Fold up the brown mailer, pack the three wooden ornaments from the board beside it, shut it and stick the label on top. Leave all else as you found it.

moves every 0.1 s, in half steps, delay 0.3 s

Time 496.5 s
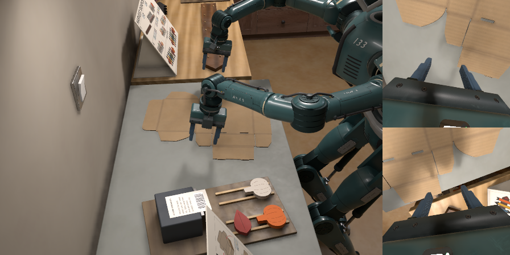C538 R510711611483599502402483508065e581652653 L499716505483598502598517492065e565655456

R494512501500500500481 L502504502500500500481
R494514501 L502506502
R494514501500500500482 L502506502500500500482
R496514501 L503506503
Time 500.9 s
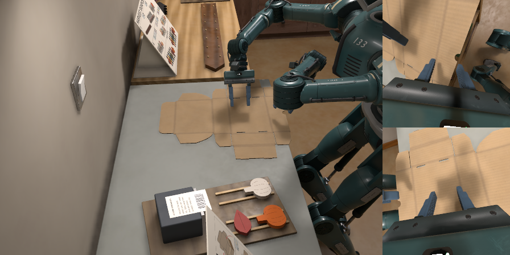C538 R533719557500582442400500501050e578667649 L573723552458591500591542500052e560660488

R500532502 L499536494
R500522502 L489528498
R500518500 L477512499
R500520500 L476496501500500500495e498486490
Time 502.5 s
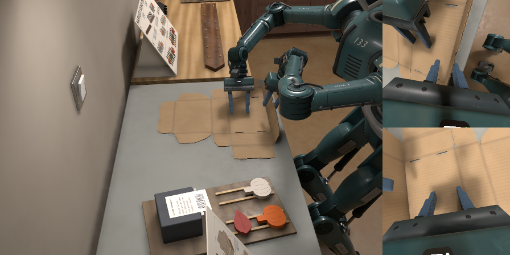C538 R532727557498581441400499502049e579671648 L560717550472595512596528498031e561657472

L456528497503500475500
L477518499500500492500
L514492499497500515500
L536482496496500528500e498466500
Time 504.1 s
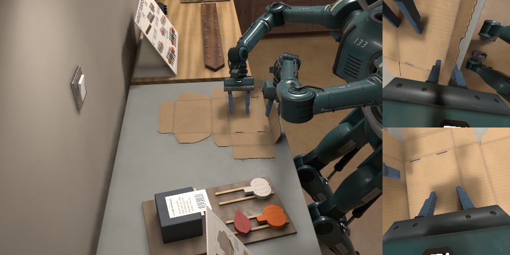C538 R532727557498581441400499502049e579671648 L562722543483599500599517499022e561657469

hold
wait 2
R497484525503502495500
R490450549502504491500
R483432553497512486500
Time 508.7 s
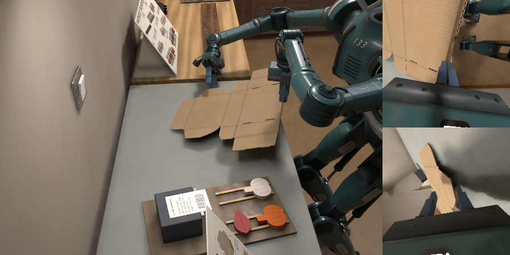C538 R506718590490545411536585539047e584679652 L566692523500600500597500474003e570644448

hold
R500500500500500500460
R500500500500500500460
R500500500498500500465
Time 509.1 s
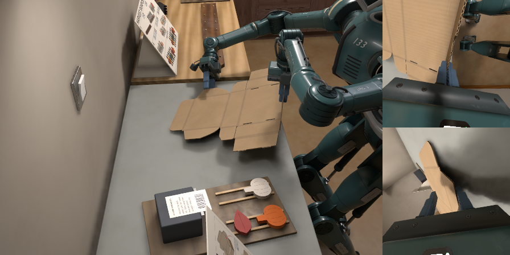C538 R504719584491545411535585540044e581680648 L566692523500600499597500475003e570644449

hold
hold
L500500500500504500500
hold
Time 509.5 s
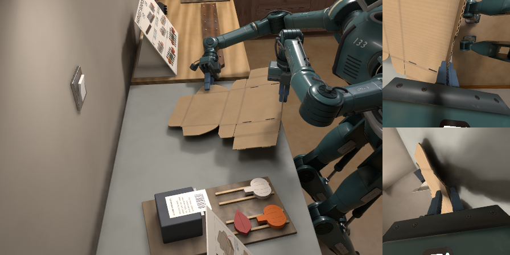C538 R504719584491545411535585539017e581680648 L566692523500600500597500475003e570644448

hold
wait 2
R485490497503498514500 L499516504500498500500e498500502
R470480494505494530500 L498532509500492500500
R465476491503492534500 L496536509500490502500
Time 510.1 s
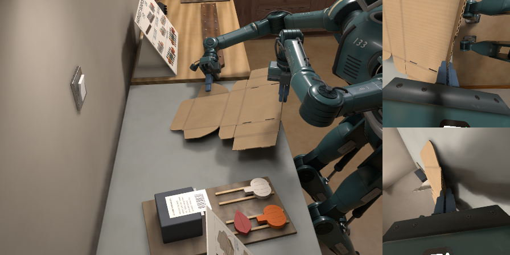C538 R504719584491544411535585539002e582680648 L566692523500600500597500475003e570644448

R469476490501494534500 L496536509500492502500
R475474489502494536500e495492497 L496536509500492502500
R479476488502494536500 L494536510500492500500
R483476487500492535500 L493534508500492500500
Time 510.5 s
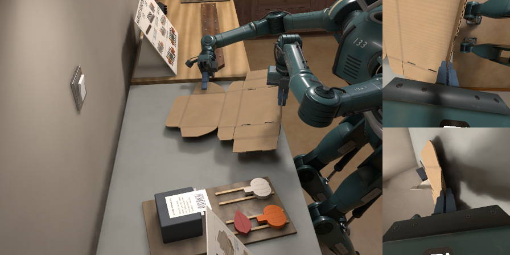C538 R499716583487544411518589542002e579680646 L566698525499600500598501480003e569646449

R487478487500492535500 L493534508500492502500
R493478487500492535500 L494532510501492504500
R497476488498492535500 L494528510500494502500
R502476489498492535500 L493528508502494502500
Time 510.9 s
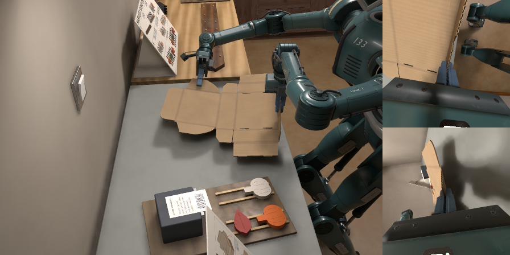C538 R494710581481540410491590543002e578679644 L564706526498600500599502486003e567649451

R506478489498490535500 L492528508503494503500
R510480488496490536500 L492528508501492504500
R513482487496488536500e510512506 L492528510500492502500
R515486486495488534500e511512506 L492526510502492502500
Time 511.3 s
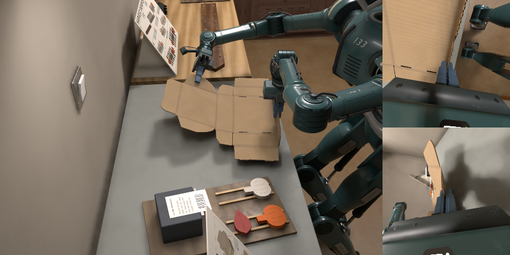C538 R493705579476534409465584541002e579681645 L564713528497600500600503491003e566653453

R520486487495488534500e511516506 L492524508503494503500
R526484490496488536500 L492518508503494505500
R535480492496490536500 L492510508
R543480492495490534500
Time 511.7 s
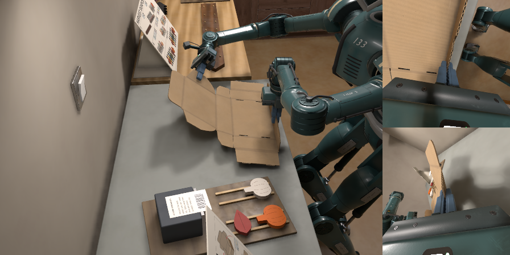C538 R494700577475525407440572535002e582683646 L563720530497600499600503497003e565657455

R548480494495490532500 L493504504500498502500
R550482493497490531500
R550484495497490533500e534526513
R552488495497488533500
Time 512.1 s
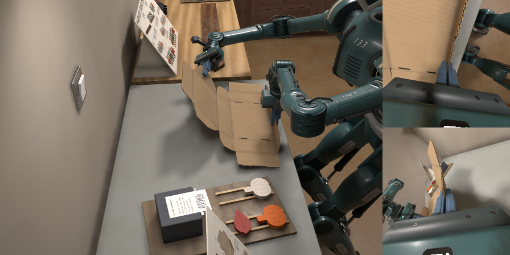C538 R500695576474516405421553530002e587687650 L562722530496600500600504499003e565658456

R553490497497488531500
R553492497499490531500
R554496496499490533500
R558500495499490533500
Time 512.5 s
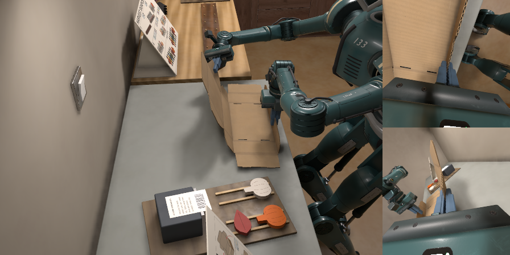C538 R510691576476507403408530525002e595692654 L562722530496600500600504499003e565658456

R563504496499492533500
R567510496501494533500e551526509
R571520495500496529500e557528506
R574540494500496516500
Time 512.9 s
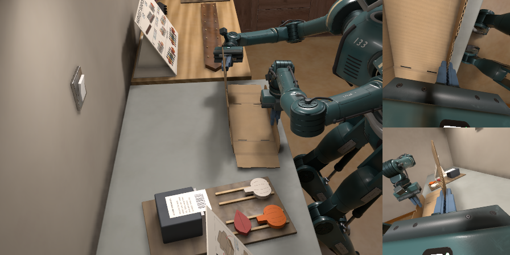C538 R521689576480500402402504520002e603696657 L562722530496600500600504499003e565658456

R569550495500494502500
R527528494502494481500
R476504495502496465500
R452490494503496456500
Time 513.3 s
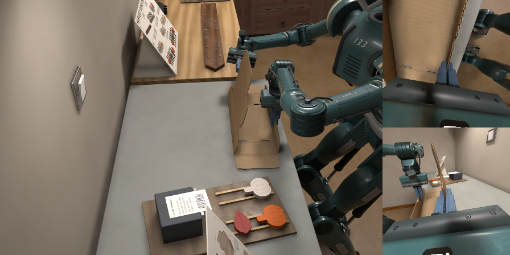C538 R535693576480495402404480520003e616702659 L562722530496600500600504499003e565658456

R446490496503498456500
R443492494503498456500
R443492494501498457500e442476486
R446496496499496459500e443476482
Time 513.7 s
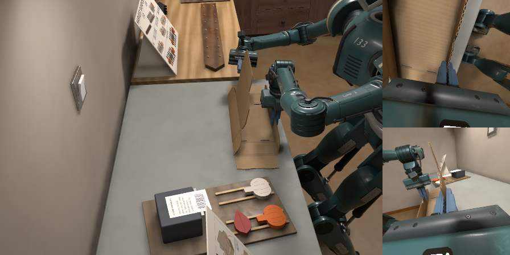C538 R533693576481498402402495519003e613700659 L562722530496600500600504499003e565658456

R446502496499496459500
R446508496499496459500
R446512498497498460500
R448518497497498460500
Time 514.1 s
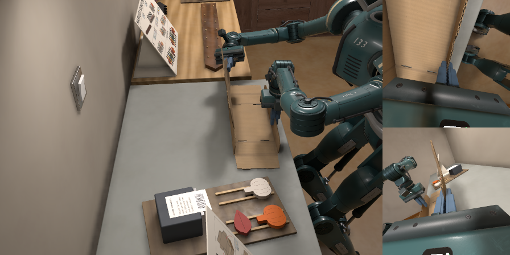C538 R520690576482504402404522518002e601695656 L562722531496600500600504499003e565658456

R448522497497498460500
R450526497498498462500
R454528498496498464522
R471518498497500476500
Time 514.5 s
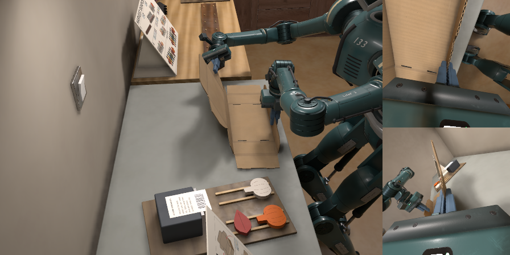C538 R508693576486508401413547516002e589693648 L562722531496600500600504499003e565658456

R489506498
hold
hold
hold
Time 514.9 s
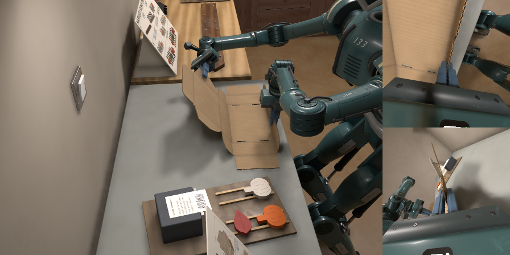C538 R499697575490509401426566514012e579690638 L562722531495600500600505500003e565658456

hold
hold
R505500542502498502500
R511502577507496505496
R515510568513492512500e506478525
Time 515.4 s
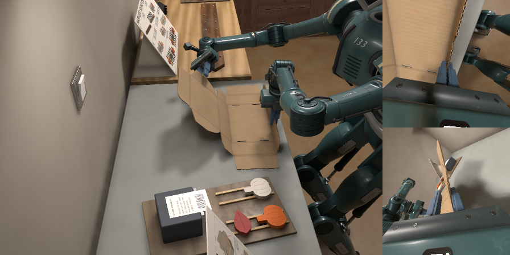C538 R498698575489509401427567514024e579690639 L562722531495600500600505500003e565658456

R516520537520488516494
R515526519525486519500
R513528513525486519497
R512528510525486519500
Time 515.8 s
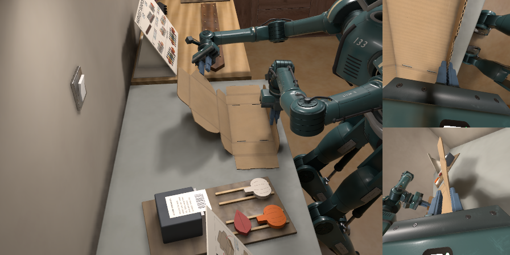C538 R501699588493516402422561515018e581687643 L562722531495600500600505500003e565658456

R512528508525486519497
R512528510525484519500
R515528511525484519500
R512526510525486519500
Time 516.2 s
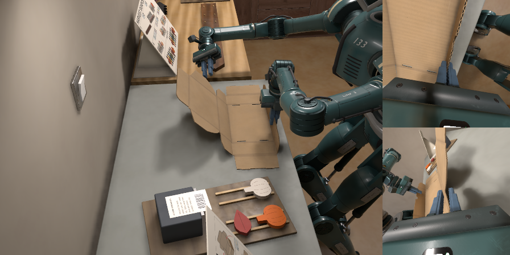C538 R504705591499534406412545517012e580684644 L562722531495600500600505500003e565658456

R510528510525486519496
R510526510525486519500
R511526512525486519500
R511526512525486519500
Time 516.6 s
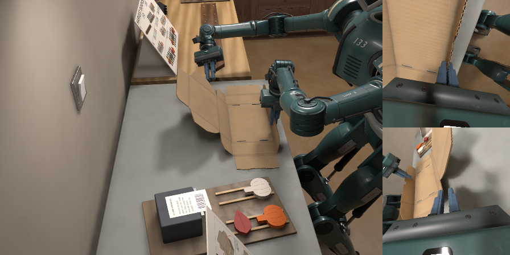C538 R507711593503551414405528514007e581682646 L562722531495600500600505500003e565658456

R511526512523486520495e512488518
R511526512523486520500
R511524512522488518500
R506516507515492511500
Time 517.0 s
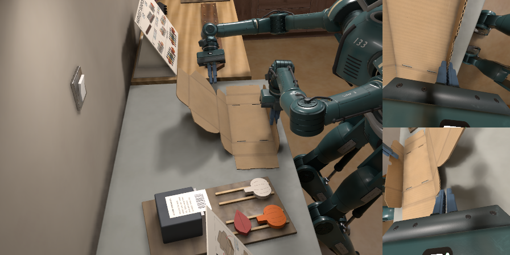C538 R510717595503567426401512507001e582681648 L562722531495600500600505500003e565658456

hold
hold
hold
R501510469
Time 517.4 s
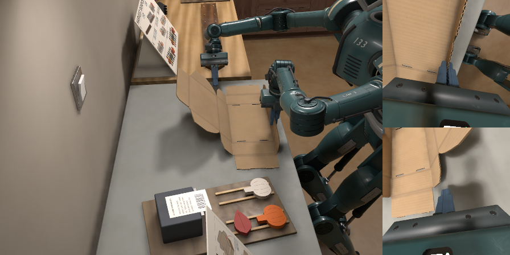C538 R511721597500576435400500500000e585679652 L562722531495600500600505500003e565658456

R506518441
R523504446
R537480463
R545464472
R546460467500500500500
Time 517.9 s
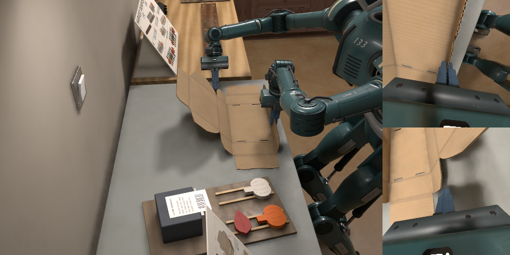C538 R512723591500576435400501500000e584681650 L562722531495600500600505500003e565658456

R540464456
R527472445e494488499
R506484435
R485496432
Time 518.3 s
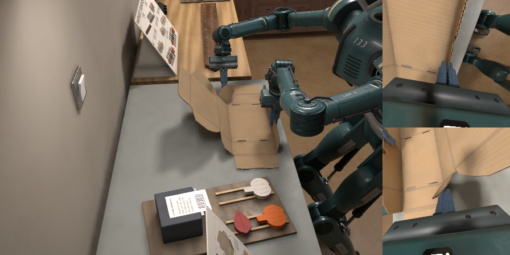C538 R521717583500577436400500500000e588680654 L562722531495600500600505499003e565658456

R473512441
R471522451
R474526465
R479520480
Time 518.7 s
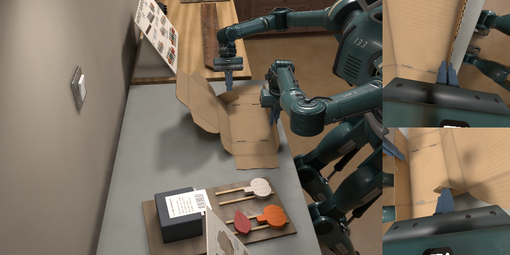C538 R523713570500577436400501500000e583679650 L561722531495600500600505500003e565658456

R508482507
R536442531
R549426545
R556434549502500502500
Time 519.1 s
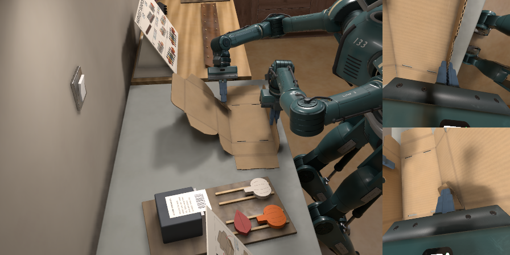C538 R517718562501577436400501500000e578682642 L561722531495600500600505500003e565658456

R566458557508500500500e550466561
R576484565512500499500
R578500567514498499500
R581510568516498499500
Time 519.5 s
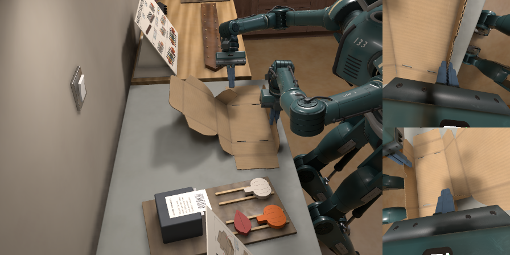C538 R527704570499577436400500501000e585676653 L561722531495600500600505500003e565658456

R581522562516500497500
R581532554512500497500
R582546537508498498500
R578558522
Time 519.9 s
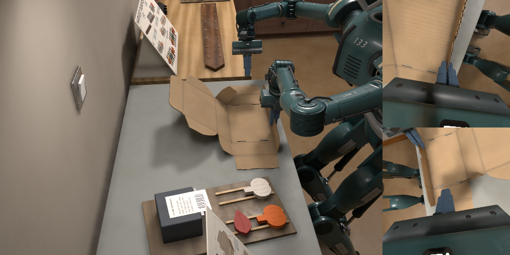C538 R544703584499583444400499500000e599671666 L561722531495600500600505500003e565658456

R561558499
R540548479
R499528467
R459508464
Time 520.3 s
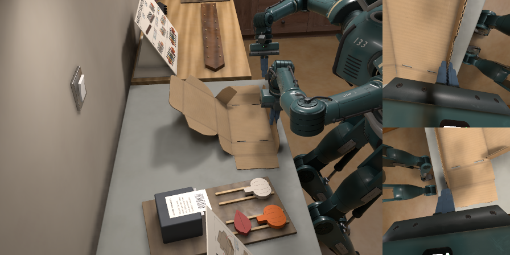C538 R562713593500586450400500500000e616667673 L561722531495600500600505500003e565658456

R437498473e439524475
R430496481e441516472
R434498470
R443498453
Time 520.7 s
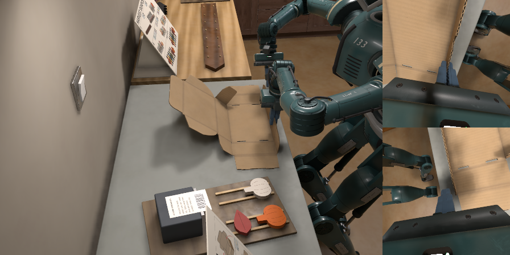C538 R563719587500586450400501500000e612671671 L561722531495600500600505500003e565658456

R462498439
R483498430
R506500433
R522500440
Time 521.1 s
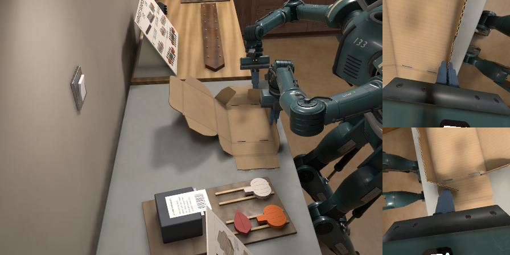C538 R549719580501586450400501500000e598675664 L561722531495600500600505501003e565658456

R530500452
R532500468
R519502485
hold
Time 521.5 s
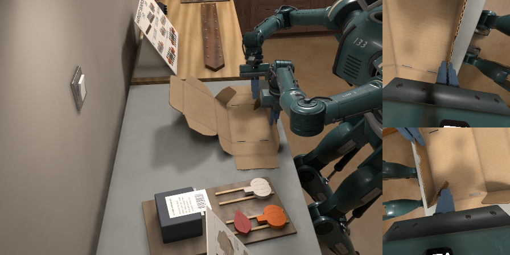C538 R549719565501587450400501500000e589679656 L561722531495600500600505500003e565658456

hold
hold
R500500500
R487482507
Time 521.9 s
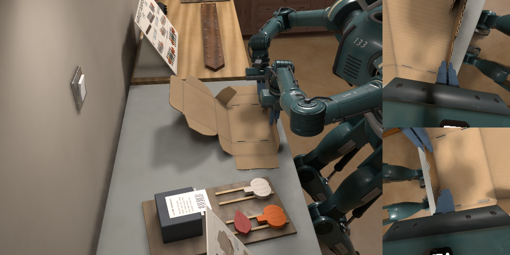C538 R553719561500587450400501500000e588680655 L561722531495600500600505500003e565658456

R462448521
R457432544
R474440569
R492452586
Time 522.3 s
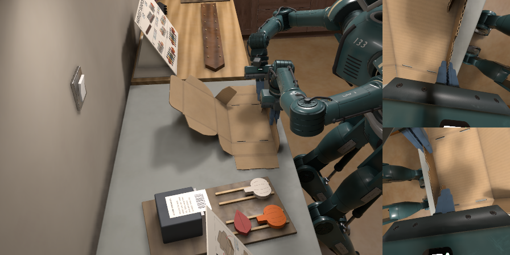C538 R551716562501586450400501500000e588679655 L561722531495600500600505500003e565658456

R503460596e558466551
R507476599498500500500e568468550 L500498500
R510492600494500499500 L498486498
R509512598489500498500 L496474499
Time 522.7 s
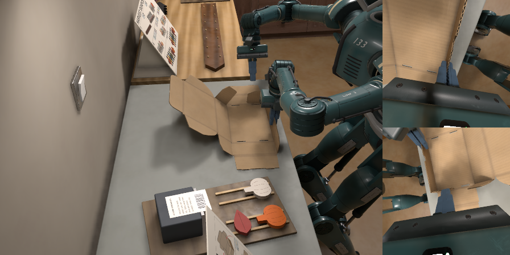C538 R547703578500586450400501500000e592673661 L561722531495600500600505500003e565658456

R509530594485500499500 L494470501
R507546587484500500500 L494470501e500478500
R507556578484500500500 L496472501500498500500
R505572552488500501500 L496472499
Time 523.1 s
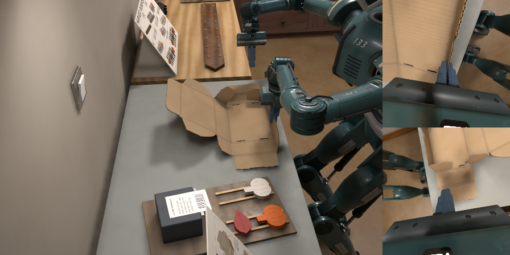C538 R548702600500583444400501500000e609667671 L561718531495600500600505499003e565657456

R503590514494500501500 L494472499500500500500
R501578477 L494480499
R499538451 L498492500
R501498447500500500500
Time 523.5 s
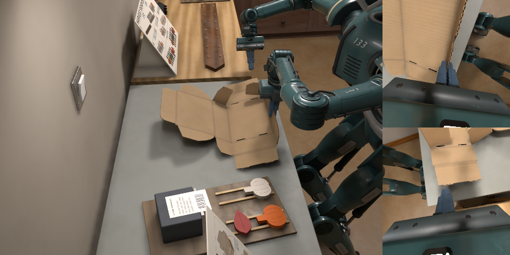C538 R549717614500576435400500501000e620666675 L560712531495600500600505500003e565653456

R498468462496500499500
R490450472490500500500e487494497
R474444473488500501500e476496493
R464444467490500500500
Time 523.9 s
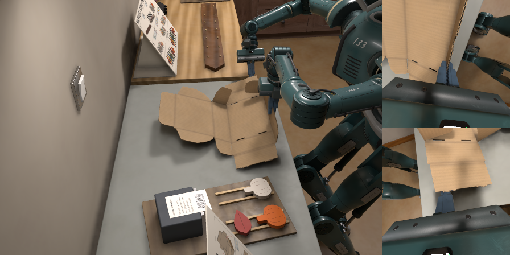C538 R549723605500576435400500501000e617670673 L559710530495600499600505500003e565651456

R464448459
R469454452
R471462445502500500500
R474472438504500501500
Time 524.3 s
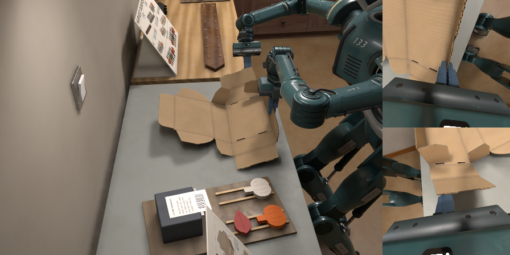C538 R544711599500571429400500500000e612670672 L559710531494600499600506502003e565651456

R479480435506500501500
R487486431510500500500
R491492432518502500500
R495498440519502502500e447490463
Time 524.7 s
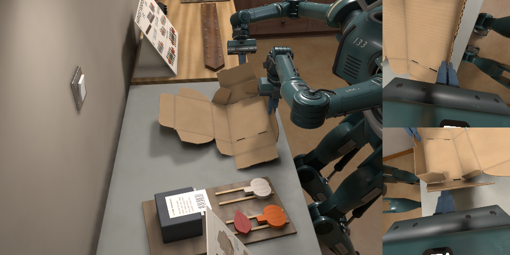C538 R538703586500573431400500500000e602672667 L559710531495600500600505501003e565651456

R497502451513500501500e461490472
R504494479512500499500 L502508500
R513478520516500500500 L504524501
R518466545518500500500 L506536501
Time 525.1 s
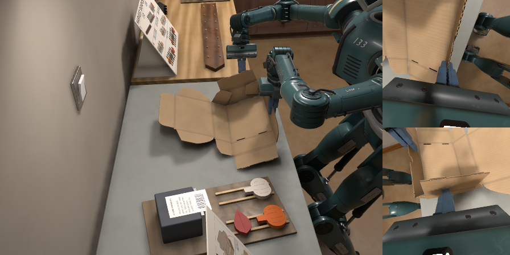C538 R536701572500580441400500500000e590672659 L559710531495600500600505500003e565651456

R520462553518500500500 L506538501
R520462553518500500500 L508536500
R520462553520500500500 L508536500
R515470540516498499500 L506530501
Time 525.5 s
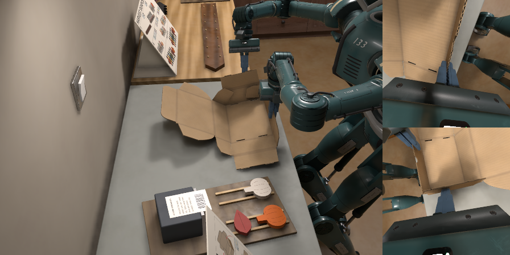C538 R539696577500587451400500501000e588667658 L560715531495600500600505500003e565654456

R506486519
hold
hold
hold
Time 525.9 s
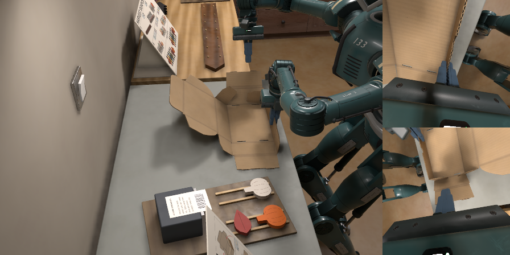C538 R543689587500593462400500500000e590662661 L561722531494600500600506500003e565658456

hold
R517516467513500501510
R537530436526500505517
R545534425528500506500
R543534427528500504513e439490438
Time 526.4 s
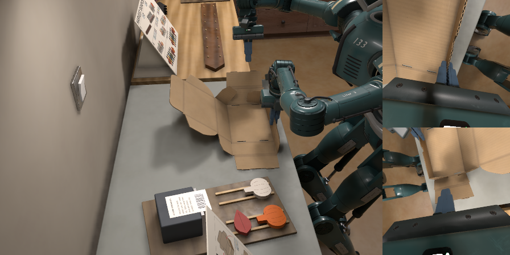C538 R543690586500593463400501501000e591662661 L562722531494600500600506500003e565658456

R541532427528500504500
R540534430528500504504
R533546446521498504500
R522556462515498501500
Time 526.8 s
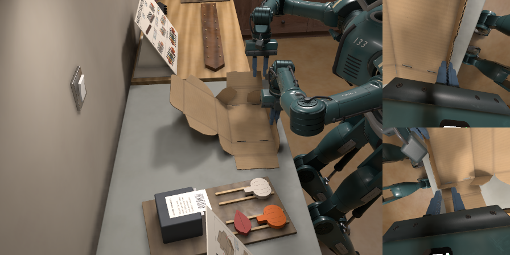C538 R553697570497599485400497500026e579661651 L562722531494600500600506500003e565658456

R510560479
R500560492502500500500
R498560500
R498556500
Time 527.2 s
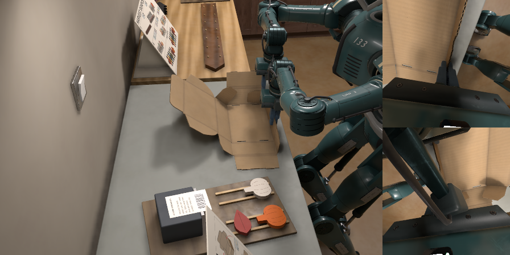C538 R559708559495600499400495499030e568662635 L562722531494600500600506500003e565658456

R498534500
R500510500
hold
R500500500500500500470
